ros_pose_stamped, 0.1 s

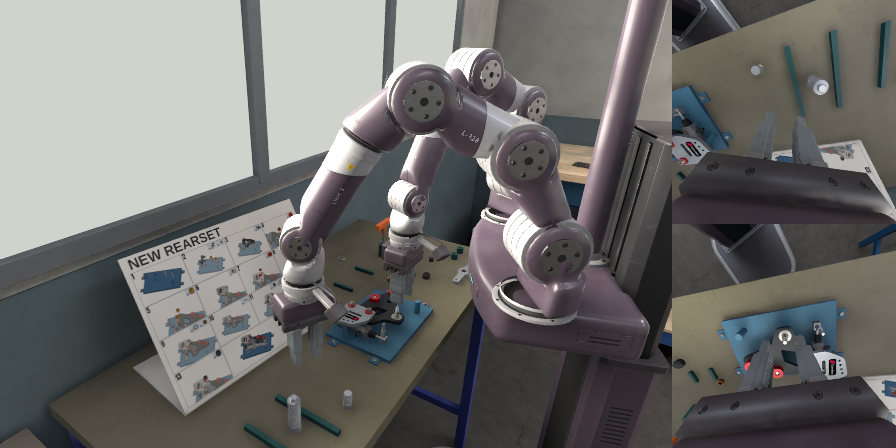R 290 31 106, 0 0 -100, 34 94 0, 33. L 433 276 111, 0 0 -100, 73 68 0, 27. Base. Camera 228 864 623, 23 -89 -39, -97 -25 0
right_pose: {position: {x: 0.2897, y: 0.0311, z: 0.1060}, orientation: {x: -0.174, y: -0.985, z: 0.000, w: 0.001}}
right_gripper: {position: 0.0327}
left_pose: {position: {x: 0.4326, y: 0.2758, z: 0.1111}, orientation: {x: 0.398, y: 0.917, z: -0.002, w: 0.001}}
left_gripper: {position: 0.0266}
base: {forward: 0.0000, left: 0.0000, turn_left: 0.000}

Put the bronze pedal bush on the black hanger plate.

right_pose: {position: {x: 0.2906, y: 0.0299, z: 0.1058}, orientation: {x: -0.174, y: -0.985, z: 0.001, w: 0.001}}
left_pose: {position: {x: 0.4335, y: 0.2746, z: 0.1110}, orientation: {x: 0.398, y: 0.917, z: -0.002, w: 0.000}}
base: {forward: -0.0038, left: 0.0039, turn_left: -0.006}
